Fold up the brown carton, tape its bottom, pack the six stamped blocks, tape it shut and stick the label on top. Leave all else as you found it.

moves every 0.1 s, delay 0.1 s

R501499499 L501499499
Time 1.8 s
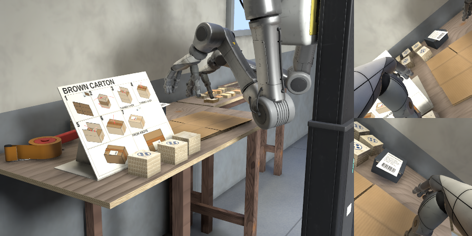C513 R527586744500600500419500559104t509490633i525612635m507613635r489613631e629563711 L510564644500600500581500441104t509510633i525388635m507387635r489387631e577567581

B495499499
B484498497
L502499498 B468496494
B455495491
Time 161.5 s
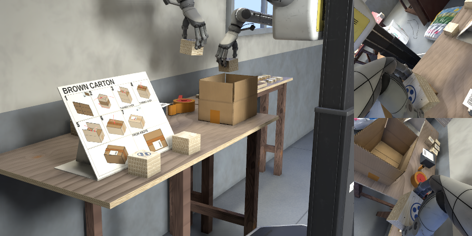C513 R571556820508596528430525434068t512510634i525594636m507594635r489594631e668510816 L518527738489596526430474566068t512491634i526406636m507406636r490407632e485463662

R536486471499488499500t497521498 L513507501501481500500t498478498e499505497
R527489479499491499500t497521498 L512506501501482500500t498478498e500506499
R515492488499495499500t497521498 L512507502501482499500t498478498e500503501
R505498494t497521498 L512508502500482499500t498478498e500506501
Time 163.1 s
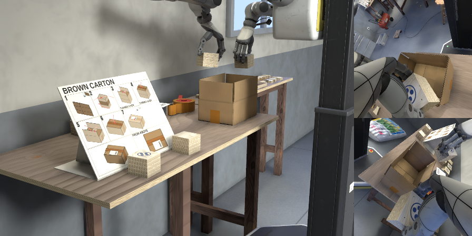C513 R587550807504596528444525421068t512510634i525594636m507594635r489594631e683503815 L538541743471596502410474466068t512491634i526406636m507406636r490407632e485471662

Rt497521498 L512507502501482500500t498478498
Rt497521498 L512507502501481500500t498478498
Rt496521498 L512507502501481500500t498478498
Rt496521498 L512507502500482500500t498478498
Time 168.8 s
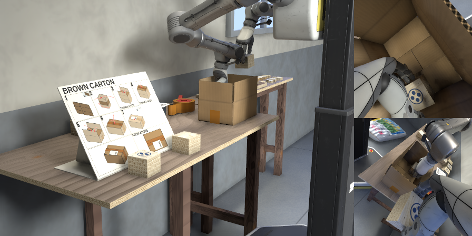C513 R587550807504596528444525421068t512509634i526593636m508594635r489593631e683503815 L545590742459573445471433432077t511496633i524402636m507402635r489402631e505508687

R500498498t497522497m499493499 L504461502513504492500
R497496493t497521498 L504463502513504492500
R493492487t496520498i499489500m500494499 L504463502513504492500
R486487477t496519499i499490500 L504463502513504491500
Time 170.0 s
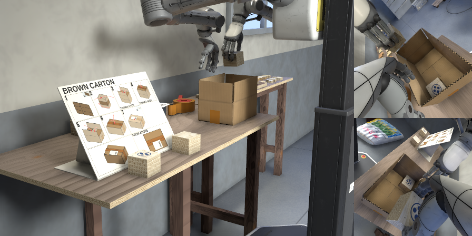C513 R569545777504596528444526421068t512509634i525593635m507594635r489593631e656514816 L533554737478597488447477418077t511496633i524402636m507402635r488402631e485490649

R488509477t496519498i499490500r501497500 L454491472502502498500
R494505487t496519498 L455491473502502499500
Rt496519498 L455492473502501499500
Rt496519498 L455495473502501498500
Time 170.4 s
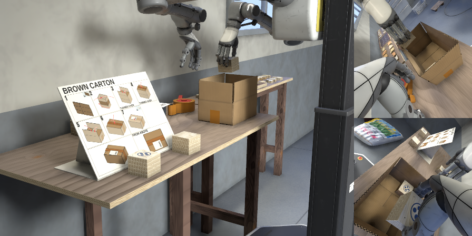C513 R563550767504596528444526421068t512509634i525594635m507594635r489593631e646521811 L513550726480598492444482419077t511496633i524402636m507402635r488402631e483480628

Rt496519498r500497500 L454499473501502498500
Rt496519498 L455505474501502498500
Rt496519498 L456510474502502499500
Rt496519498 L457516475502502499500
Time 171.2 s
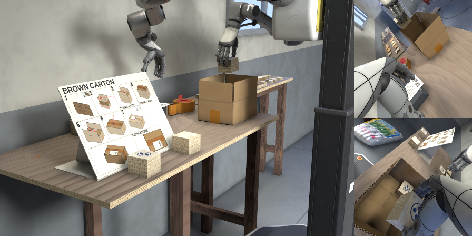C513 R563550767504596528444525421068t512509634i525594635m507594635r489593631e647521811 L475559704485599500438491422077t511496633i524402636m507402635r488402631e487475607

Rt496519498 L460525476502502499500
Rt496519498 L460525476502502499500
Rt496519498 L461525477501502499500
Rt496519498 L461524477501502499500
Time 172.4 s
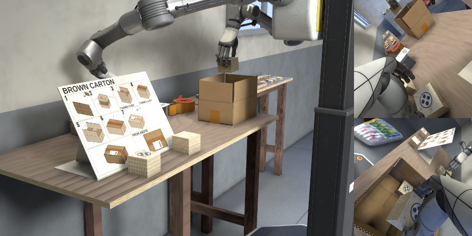C513 R563550767504596528444525421068t512509634i525594635m507594635r489593631e647521811 L438583682491599508433500426077t511496633i524402636m507402635r488402631e487494618

Rt496519498
Rt496519498
R502499502t496519498 L502498502
Rt496519498
Rt496519498
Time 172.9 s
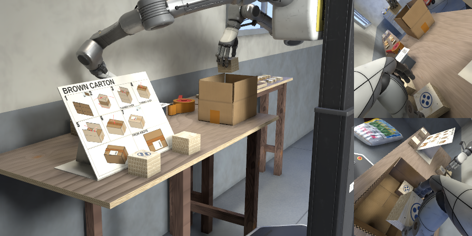C513 R563550768504596528444525421068t512509634i525594635m507594635r489593631e647521811 L438583683491599508433500426077t511496633i524402636m507402635r488402631e487494618

Rt496519498i500489500
Rt496519498 L502499500
R501501500t496519498 L502500500t500501500i500498499m500499500r500498500
R501509499t496519498 L502505500t499505500i500495500m500495500r500495500
R502519500t496520498r499497500 L502511501t499507500i500492500m500492500r500492500
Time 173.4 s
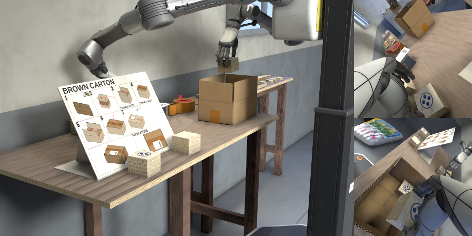C513 R563550768504596528444525421068t512509634i526593636m507594635r489593631e647521811 L438583683491599508433500426078t511496633i524402635m507402635r488402631e487494618

R502532502t496520498 L502518501t499506500
R501541504t496520498 L502523501
R502546506t496520498 L503525501
R503546507t496520498 L502524500
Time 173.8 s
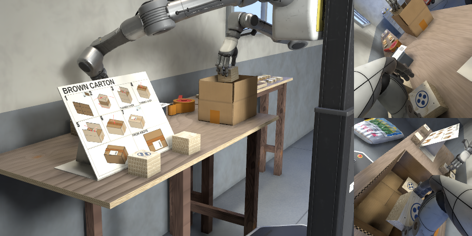C513 R563563769504596528444525421068t512509634i526593636m507594635r488593631e651526808 L438590683491599508433500426093t510503633i525394635m507394635r488394631e488499622

R503546506t496520498 L502519500
R502547505t496520498e509519484 L501513500
R502546503t496520498 L501506500
R502542501t496520498
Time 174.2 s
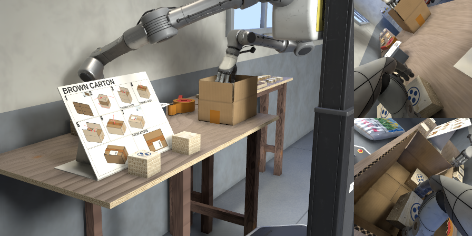C513 R563583771504596528444525421068t512509634i526593636m507594635r488593631e656534802 L439599683491599508433500426093t510503633i525394635m507394635r488394631e490506627

R502533500t496520498
R501523500t496520498r501497500
R501514500t496520498
R501507499t496520498
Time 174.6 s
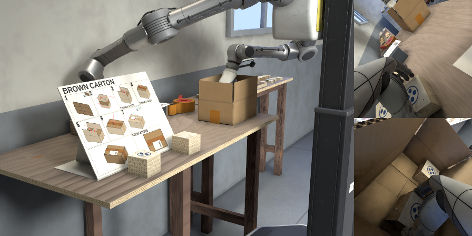C513 R563599772504596528444526421068t512509634i526593636m507594635r489593631e658539798 L438600683491599508433500426093t510503633i525394635m507394635r488394631e490506628

Rt497520498
R501502500t497520498
Rt497520498m500495500
Rt497520498
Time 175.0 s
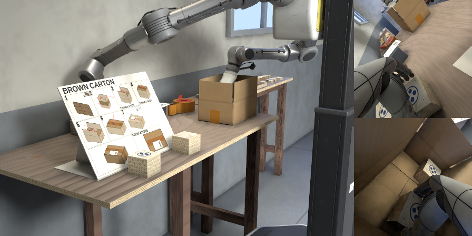C513 R563600772503596528444525421068t512508634i526592636m507593634r489593631e658539797 L439600683491599508433500426093t510503633i525394635m507394635r488394631e490506628

R502502500t498514499i499494500m500497500 Lt501497500i500502500m500503500r500503500
Rt499504500i500498500m500499500r500499500 Lt501493500i500506500m500506500r500506500
R501502500t500500501i500501500m500501500r500501500 Lt501491500i500509500m500509500r500509500
Rt500500501 Lt502490500i500510500m500510500r500510500
Rt500501500i500501500m500501500r500502500 Lt501494500i500505500m500505500r500506500
Rt500501500i500501500m500501500r500502500 Lt500499500i500505500m500505500r500505500
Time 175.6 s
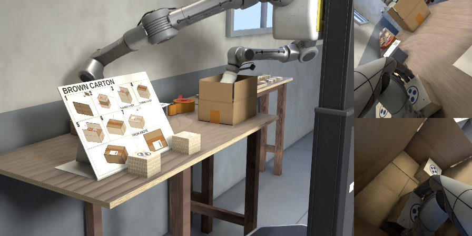C513 R563601772504596528444525421073t511505634i526594636m507594634r489593631e658539797 L438600683491599508433500426075t511495633i524404635m507404635r488403631e490506628

Rt500499499i500504500m500504500r500504500 Lt500496500i500501500m500501500r500505500
Rm500503500 Lt501484500i500507500m500503500r500504500
Rt500498500i500502500 Lt502473498i500512500m500506500r500503500
Rt500499500 Lt502472497i499514499m500507499r500504500
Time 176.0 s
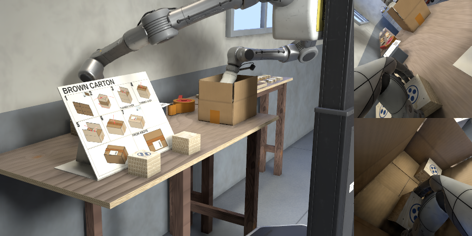C513 R563601772504596528444525421077t511504633i526597636m507597635r489597631e658539797 L438600683491599508433500426069t512492634i524407635m507407635r488408631e490506628

Rr500501500 Lt502474497i499514499m500508499
Rt500501500 Lt501477497i499513499r500504500
R502499500501500499500m499500501 Lt501479498i500511499m500507499
R502497499506502496500i499500500 Lt501481499i500510500m500506500
R502495499511503493500r499500500 Lt501483499i500509500m500505500r500503500
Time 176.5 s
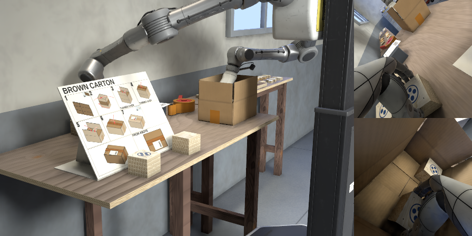C513 R563601772505595530444527422078t511503634i526597636m507598635r489598631e657539797 L438600683491599508433499426067t512491634i525408635m507407635r489407631e490506628

R502494499514504491500 Lt500484499i499508500
R502495499514505490500 Lt500485499
R502495500514505490500 Lt500485499m500504499
R502495501514504490500 Lt500485499
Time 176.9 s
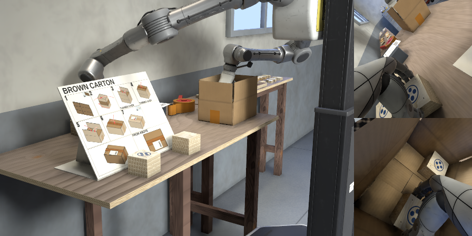C513 R564598772520586547444549433078t511504634i525598636m506598635r488598631e650541795 L438600683491599508433500426067t512491634i525407635m507407636r489407631e490506628

R503496502514504490500 Lt500485499
R502494502513504491500 L502496500t500484499
R501487500 L502487500t500484499m500505500
R501479498501500499500 L502476500t500484499e495484490
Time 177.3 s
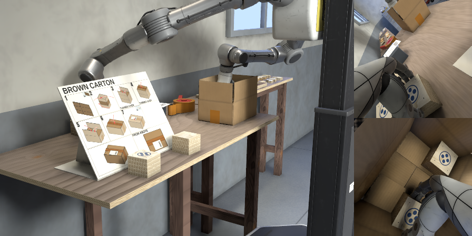C513 R565596773533573560449568447078t511504634i525598636m506599635r488598631e639541793 L438599683491599508433500426067t512491634i524407635m507407635r488407631e490506627

R501469496496499503500 L502461500t500484499e493474484
R500461495492498506500 L504451501t500484499e494471480
R500459496489496507500 L511452505t500484499e496472480
R500461495487496508500 L519458511500499500500t500484499e498475481
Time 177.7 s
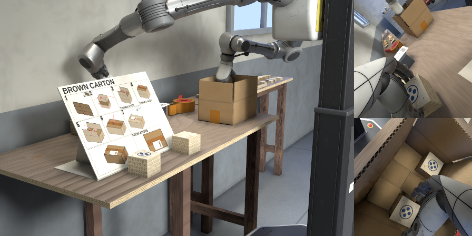C513 R565582771527579555446560441077t511504634i525598636m506597635r488598631e639539796 L439583684490599508433499426067t512491634i524407635m507407635r488407631e487496619

R499463496487496509500 L529465517t500484499i500508500e499477483
R499463496487496509500 L537469522501498499500t500484499e500479485
R500464497487496509500e511493507 L541470524501498499500t500484499e500481489
R502465498487497509500 L541470524t500484499e500483493
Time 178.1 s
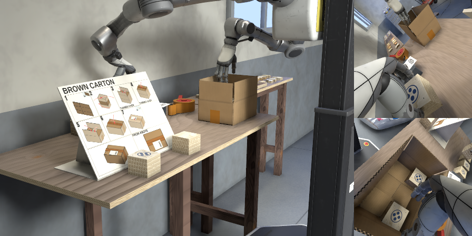C513 R563567769513590541444541428077t511504634i525598636m506597636r488598631e644535801 L452569692490599507435499424067t512491634i525407636m507407636r489407631e487484610

R508470506489500507500 L541470524500499500500t500484499e499483497
R515475516492503505500 L541471524500498499500t500484499e499483498
R524480527495506504500 L541471525t500484499e498484502
R532484536497509503500 L540471524501499500500t500484499
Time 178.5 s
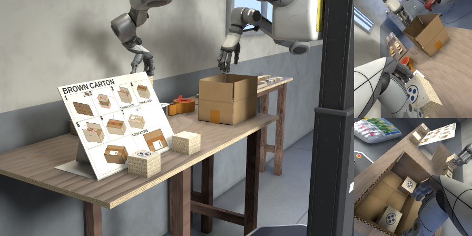C513 R567555772504596528440525424077t511504634i525598636m506597636r488598631e652531804 L469557702490599507437499423067t512491634i525407636m507407636r489407631e487476607

R535487540498510502500 L541471524501499500500t500484499
R536490541498510501500e548481503 L542472524501498499500t500484499
R536494541498510501500e548483498 L542473525t500484499
R535499541498511501500e547484494 L542477526500499500500t500484499
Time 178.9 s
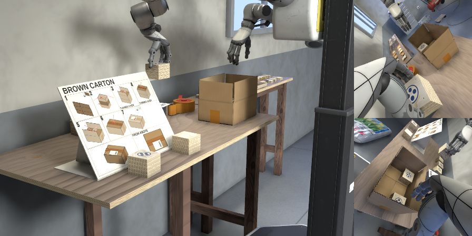C513 R581550789505597523429520432077t511504634i525598636m506597636r488598631e673523807 L485546713490599507439499421067t512491634i525407636m507407636r489407631e487470608

R535504541498510501500e544486491 L544482526500498500500t500484499
R535509540498510501500 L545488526t500484499
R535512539499510501500 L546494527501499499500t500484499
R533513537499510501500 L546499527501499500500t500484499
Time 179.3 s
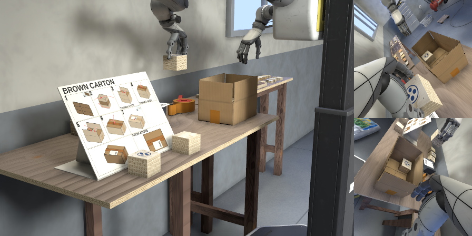C513 R596552807506598519419516443077t511504634i525598636m506597636r488598631e694517804 L504539724490599506440499420067t512491634i525407636m507407636r489407631e484468616

R526511530499508501500 L547504527501498500500t500484499
R518508520500505501500 L547506527t500484499r501503500
R509503509 L546506527501498499500t500484499
R503500502 L545507526t500484499
